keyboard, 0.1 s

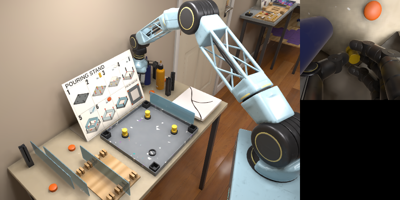R -75 852 1236, -7 100 4, -8 3 -100, 19, tips 0 -14 172, 30 7 173, 0 29 180, -30 7 173. Base. Camera 897, 0 62 78, 100 0 0

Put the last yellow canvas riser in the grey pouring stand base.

> x15 thumb 0 -2 1 index 0 1 1 middle 0 1 0 ring 0 0 1
